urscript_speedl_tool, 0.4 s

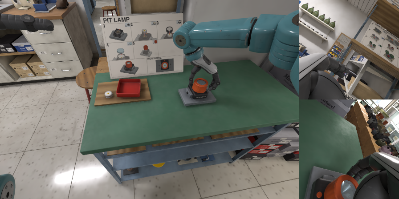R 226 371 437, 0 100 0, 93 0 -37, 69, tips 15 5 125, 21 89 126, 4 89 125. L -202 52 269, 75 7 66, 61 31 -73, 96, tips 15 12 123, 21 -106 124, 4 -106 125. Base. Camera 454, 0 73 68, 100 0 0

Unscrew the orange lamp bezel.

speedl(in_tool([-0.001, -0.002, -0.001, 0.01, 0.00, 0.32]), a=5) # right
rq_move(130) # right
set_thumb([0.003, 0.048, -0.005]) # right
set_index([-0.003, -0.037, -0.002]) # right
set_middle([0.002, -0.025, -0.002]) # right
speedl(in_tool([0.000, 0.000, 0.000, 0.00, 0.00, 0.00]), a=5) # left
rq_move(0) # left
set_thumb([0.000, 0.000, 0.000]) # left
set_index([0.000, 0.000, 0.000]) # left
set_middle([0.000, 0.000, 0.000]) # left
set_base([0.000, 0.000, 0.000])
